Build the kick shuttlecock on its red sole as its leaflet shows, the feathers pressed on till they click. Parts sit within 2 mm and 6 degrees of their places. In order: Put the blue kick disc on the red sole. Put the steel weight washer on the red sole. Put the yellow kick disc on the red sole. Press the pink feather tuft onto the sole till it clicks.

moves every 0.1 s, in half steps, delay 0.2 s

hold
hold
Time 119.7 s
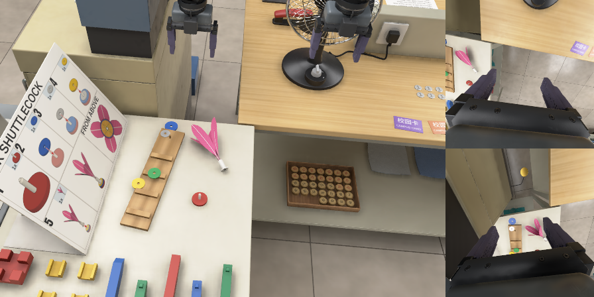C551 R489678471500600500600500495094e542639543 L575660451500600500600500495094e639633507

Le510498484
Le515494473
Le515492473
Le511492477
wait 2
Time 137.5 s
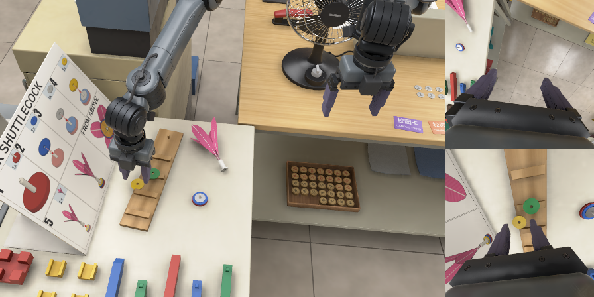C551 R458721399500600500599500483042e494633475 L576660405500600500600500508094e619630479

R498526497
R498530497
R499526498
R500520500
R500514500
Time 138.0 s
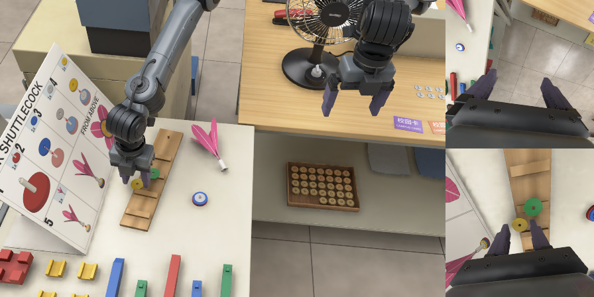C551 R458727399500600500599500483042e493631472 L576660405500600500600500508094e619630479

hold
hold
R500500500502500499486
hold
R500500500
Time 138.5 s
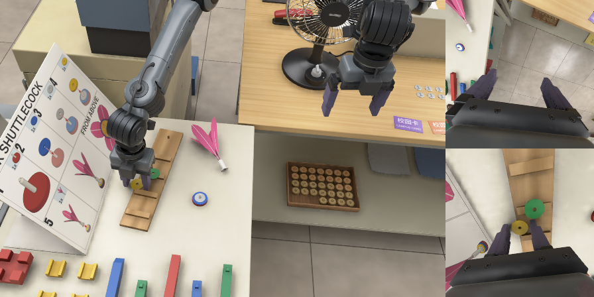C551 R458729399500600500599500483042e492630470 L576660405500600500600500508094e619630479

hold
hold
hold
R500496500
R500480500500500500494
R504462499
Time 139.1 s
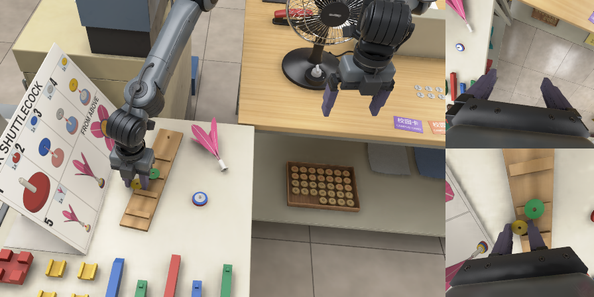C551 R458729399500600500599500483033e492630470 L576660405500600500600500508094e619630479

R525450496500492500500
R549452492500482500500
R573468486500474500500
R589484481500466500500
R596492480500464500500
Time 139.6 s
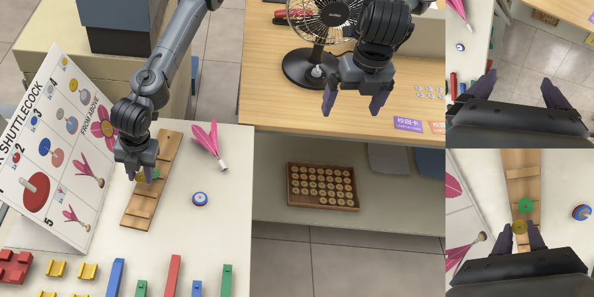C551 R463719398500600500599500489033e496633476 L576660405500600500600500508094e619630479

R596492480500466500500
R592492481500466500500
R585494481502468499500
R566494486502476499500
R541496491499484498500
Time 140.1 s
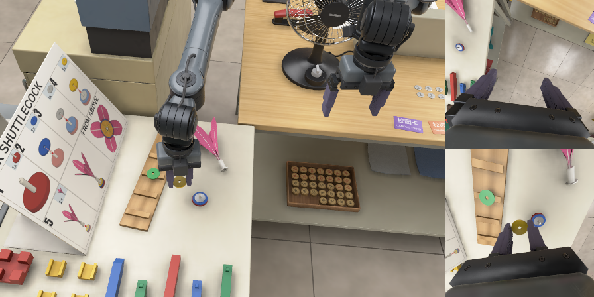C551 R488716393499600500598501521033e502635478 L576660405500600500600500508094e619630479

R518498496499492498500
R506500501
hold
hold
R500516500
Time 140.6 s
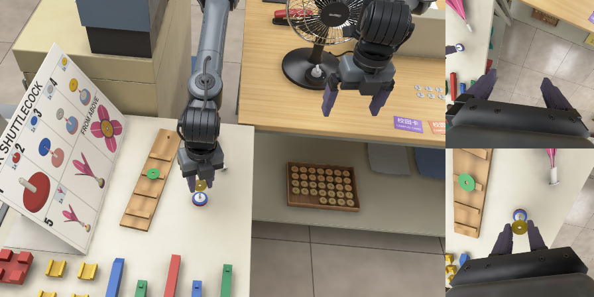C551 R498715390500600500594500534033e505634477 L576660405500600500600500508094e619630479

R500532500
R500538500
R498538501
R499532498
R500524500
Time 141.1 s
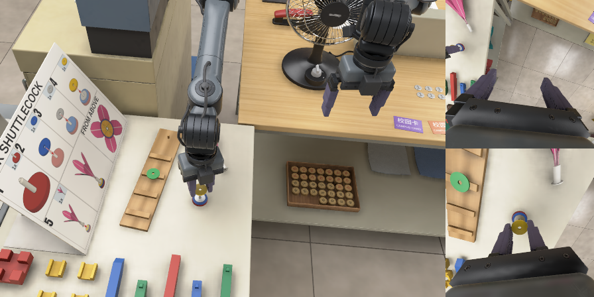C551 R499721391500600500594500534033e504634475 L576660405500600500600500508094e619630479

R500520500
R500520500500500500510
R500512500
R500504500
hold
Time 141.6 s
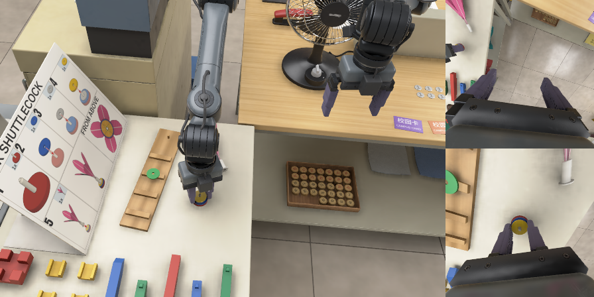C551 R498728390500600500594500534033e504632471 L576660405500600500600500508094e619630479

hold
hold
hold
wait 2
R500478500
R504460505498500501500
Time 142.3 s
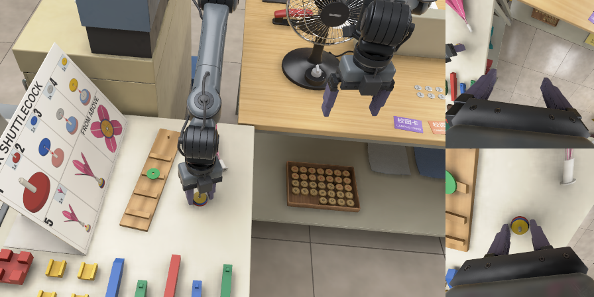C551 R498728390500600500594500534043e504632471 L576660405500600500600500508094e619630479

R510460523493496498500
R519470546488492494483
R527488573481490492500
R535504587477488490500e543522632
R536512591476486489500e549510627
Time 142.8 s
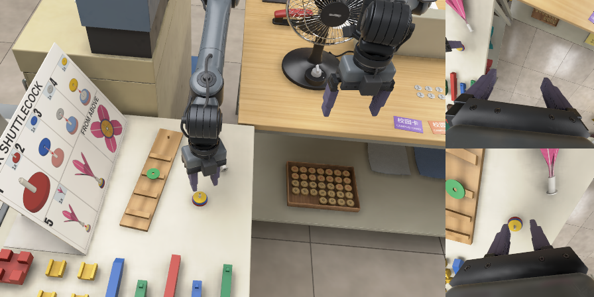C551 R501719397503600493593500538043e506636484 L576660405500600500600500508094e619630479

R534510585476488489500
R524506565483492491500
R516506543488494494500
R508502517
R502500506499498498500
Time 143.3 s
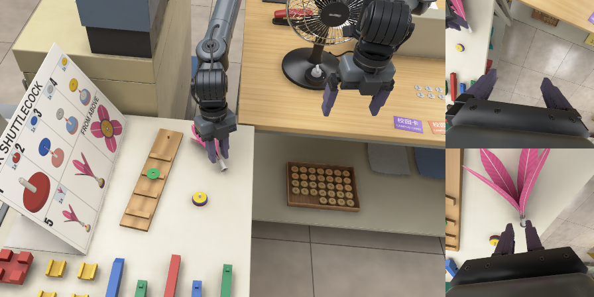C551 R510721418513596475588500547026e517638514 L576660405500600500600500508094e619630479

hold
hold
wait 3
R500502500
hold
hold
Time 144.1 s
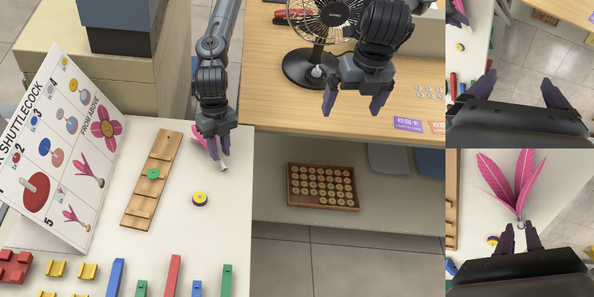C551 R510722420515595473588500548026e518638517 L576660405500600500600500508094e619630479

hold
R505516496
R508532491
R506536488
R504530489
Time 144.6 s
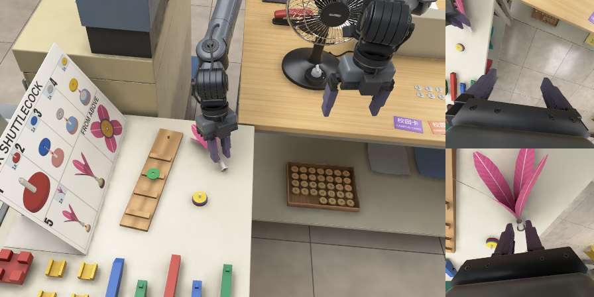C551 R511724419515595474587500548026e518638517 L576660405500600500600500508094e619630479

R503518495
hold
hold
R498500501500500500474
hold
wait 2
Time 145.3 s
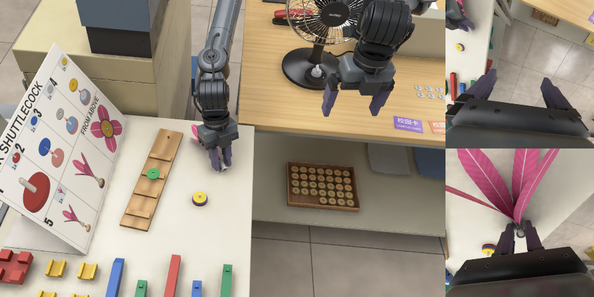C551 R512730417515595474588500548026e516639513 L576660405500600500600500508094e619630479

hold
hold
R500496500
R500478500
R502458499
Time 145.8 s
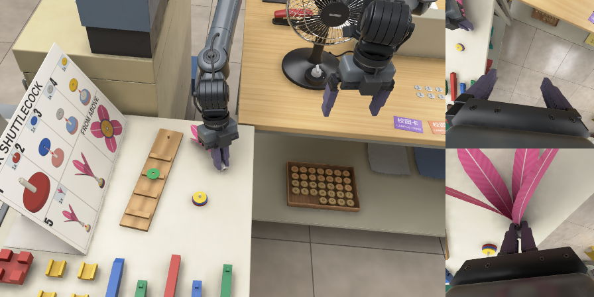C551 R512730418515595474588500548012e516639513 L576660405500600500600500508094e619630479

R502454496505492503500
R501460494511484507500
R499470488515476509500
R497482487517472512500
R498490484518470514500
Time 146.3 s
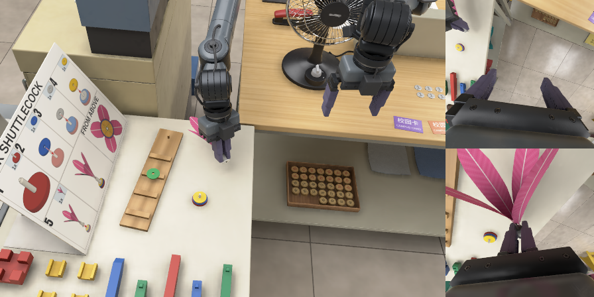C551 R512720417513597479583501555012e515639514 L576660405500600500600500508094e619630479

R497496487518470516500
R497498487515470516500
R497498487515470516500
R496498485515470516500
R496498482514470517500
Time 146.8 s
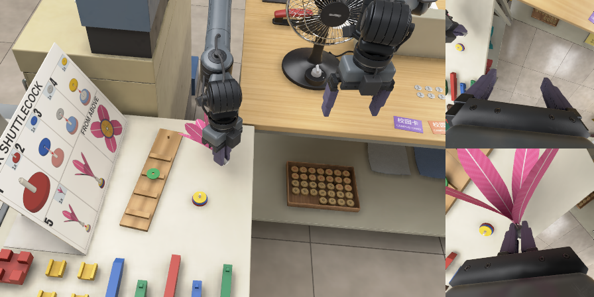C551 R511718413502600498564500577012e505639502 L576660405500600500600500508094e619630479

R496500485512470519500
R496500485510472520500
R495500484509472521500
R495498481509470521500
R495498481506470521500
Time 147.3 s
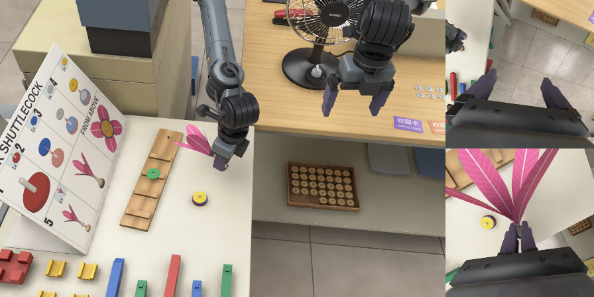C551 R510717409483598507540500592012e498637489 L576660405500600500600500508094e619630479

R495498481506470521500
R495500481505470522500
R495498478502470522500
R495498478502470522500
R497500480502470522500
